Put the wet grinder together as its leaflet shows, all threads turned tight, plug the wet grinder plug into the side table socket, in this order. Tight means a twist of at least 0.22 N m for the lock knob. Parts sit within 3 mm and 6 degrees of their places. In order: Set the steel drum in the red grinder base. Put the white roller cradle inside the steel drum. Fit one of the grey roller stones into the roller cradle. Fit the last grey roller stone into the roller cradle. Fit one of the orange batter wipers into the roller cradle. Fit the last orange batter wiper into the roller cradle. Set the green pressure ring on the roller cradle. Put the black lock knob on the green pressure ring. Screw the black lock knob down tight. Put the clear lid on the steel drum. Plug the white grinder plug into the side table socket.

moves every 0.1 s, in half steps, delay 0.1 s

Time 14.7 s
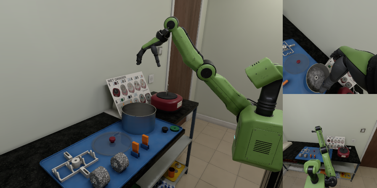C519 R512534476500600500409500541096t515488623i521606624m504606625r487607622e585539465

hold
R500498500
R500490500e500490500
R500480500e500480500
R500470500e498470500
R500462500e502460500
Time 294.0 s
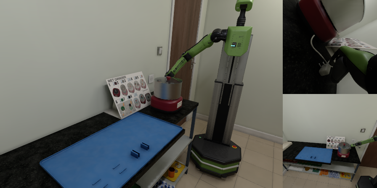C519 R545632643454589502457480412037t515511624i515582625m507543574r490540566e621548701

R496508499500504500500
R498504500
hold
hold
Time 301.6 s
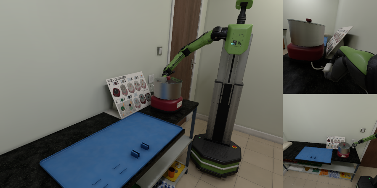C519 R559618646510586449426472439020t516524624i514573625m507545563r490543556e618535708

R520506514521478520500
R520508514521478520500
R520508516521478520500
R518508516521478520500t503542480i509453477
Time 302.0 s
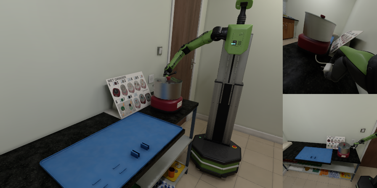C519 R563620650503593464441473424020t516524624i514573625m507545563r490543555e617531711

R518510516521478520500
R518510518521478520500
R518510518521478520500
R519510520521476520500
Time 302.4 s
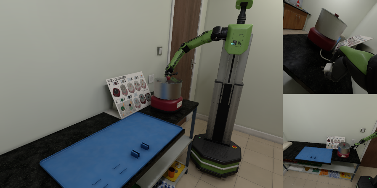C519 R566622654494598479458478412020t515525623i515574625m507545563r490543555e617527713

R517510522521476520500
R515510524521478520500
R515510524523478519500
R513510525523478519500
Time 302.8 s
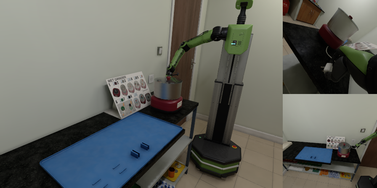C519 R569624659484598490474486405020t515525623i515574625m507545563r490543555e616524714

R511510525521478520500
R509508525521478520500
R509508525522478517500
R507506527522478517500
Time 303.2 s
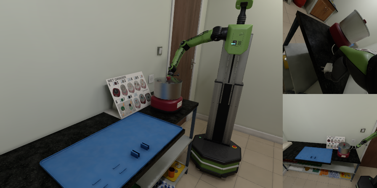C519 R571627665469595503492501400019t515525623i515574625m507545563r490543555e616521715

R505506528522478517500
R503506526523478519500
R503504524523478519500t503541482
R501504524522478517500
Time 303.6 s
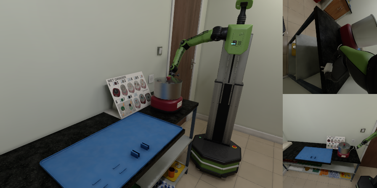C519 R571628671456589512507517402019t515525623i515574625m507545563r490543555e616519716

R499502524522478517500
R499500522524478517500
R496498521524478517500
R494498519522478517500
